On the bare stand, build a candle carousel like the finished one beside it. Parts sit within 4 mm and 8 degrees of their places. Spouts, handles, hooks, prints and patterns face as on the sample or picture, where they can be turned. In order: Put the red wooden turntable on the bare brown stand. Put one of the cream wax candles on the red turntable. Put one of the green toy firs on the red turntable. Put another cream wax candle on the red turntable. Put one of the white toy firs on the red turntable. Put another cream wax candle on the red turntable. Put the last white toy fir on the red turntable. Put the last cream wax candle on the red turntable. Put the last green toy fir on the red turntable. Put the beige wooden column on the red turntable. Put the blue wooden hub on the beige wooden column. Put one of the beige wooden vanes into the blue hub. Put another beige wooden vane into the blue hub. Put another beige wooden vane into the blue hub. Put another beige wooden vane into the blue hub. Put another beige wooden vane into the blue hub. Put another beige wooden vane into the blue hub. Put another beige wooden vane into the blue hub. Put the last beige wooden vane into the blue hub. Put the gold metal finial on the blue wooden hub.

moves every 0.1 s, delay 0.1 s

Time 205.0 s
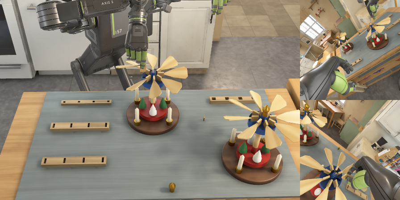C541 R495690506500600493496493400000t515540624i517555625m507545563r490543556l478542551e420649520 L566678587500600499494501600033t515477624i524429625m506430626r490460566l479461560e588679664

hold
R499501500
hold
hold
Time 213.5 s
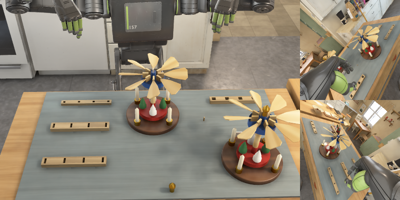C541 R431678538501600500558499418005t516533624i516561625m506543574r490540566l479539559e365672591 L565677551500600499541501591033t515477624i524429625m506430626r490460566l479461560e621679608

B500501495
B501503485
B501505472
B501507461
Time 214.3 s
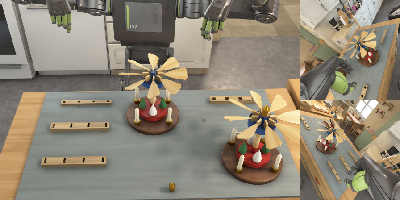C541 R418678552500600499539499408005t516533624i516561625m506543574r490540566l479539559e364672618 L551677536500600499560501580033t515477624i524429625m506430626r490460566l479461560e618679579

B504514425
B504514424
B503514426
B503513429
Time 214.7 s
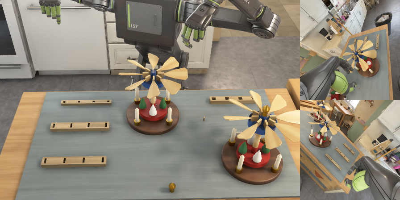C541 R407678569500600499517499401005t516533624i516561625m506543574r490540566l479539559e370672646 L533678523500600500577501564033t515477624i524429625m506430626r490460566l479461560e609679550

B503512434
B503511442
B502510451
B502508461
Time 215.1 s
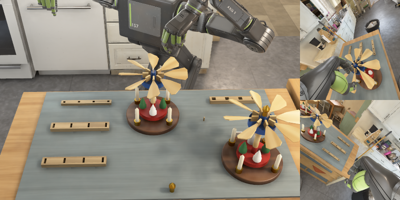C541 R402678584500600499499499400005t516533624i516561625m506543574r490540566l479539559e380672667 L518678516499600500587501549033t515477624i524429625m506430626r490460566l479461560e597679529

B501505472
B500502485
hold
hold
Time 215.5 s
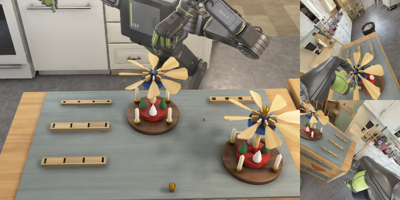C541 R401678589500600499493499400005t516533624i516561625m506543574r490540566l479539559e383672673 L513678515499600500590501544033t515477624i524429625m506430626r490460566l479461560e592679523

hold
hold
hold
Li500499500m500500499
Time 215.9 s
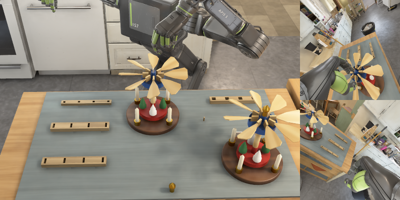C541 R401678589500600499493499400005t516533624i516561625m506543574r490540566l479539559e383672673 L513677515499600500590501544033t515477624i524429625m506430626r490460566l479461560e592679523

Lt500507501i499491502m499506497
Lt500519502i496478502m499519480
Lt500529500i496471500m500526462
Lt500528497i494475496m501518456
Li495486496
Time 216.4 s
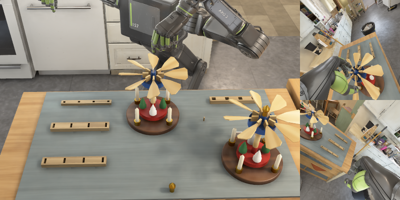C541 R401678589500600499493499400005t516533624i516561625m506543574r490540566l479539559e383672673 L513677515499600500590501544056t515500626i520403627m505454596r490460566l479461560e592679523

Lt500508498m501502489
Lm500500496
hold
hold
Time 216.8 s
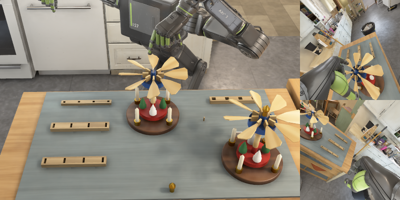C541 R401678589500600499493499400005t516533624i516561625m506543574r490540566l479539559e383672673 L513677515499600500590501544072t515512623i516394623m506457575r490460566l479461560e592679523

hold
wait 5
L501503487500499500500t500489501i499519502
L502508472500497500500
L504513458500494500500t500486501i500516501
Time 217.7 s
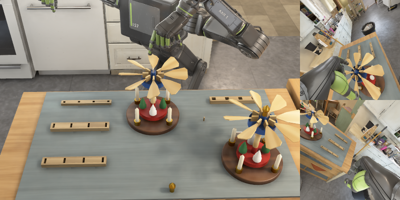C541 R401678589500600499493499400005t516533624i516561625m506543574r490540566l479539559e383672673 L513679511499600500589501545061t515506624i515405625m506456574r490460566l479461560e592680523

L505517450500492500500t500488500i500511500
L506521447500490500500t500487500i500512500
L507522446499489500500t500487500i500512500
L507524446499487500500t500488500i500505500
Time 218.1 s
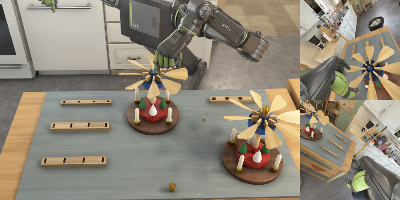C541 R401678589500600499493499400005t516533624i516561625m506543574r490540566l479539559e383672673 L515687489499600501583500556037t515491624i515422626m506456574r490460566l479461560e592684522

L507525448499486500500t500490500i500505500
L507526449499485500500t500501500
L506526449499484500500t500497499i501510498m500500498r500500498l500500499e491504494
L505528449499483499500t500499500i500502500m499500500r500499500l500501500e487502492
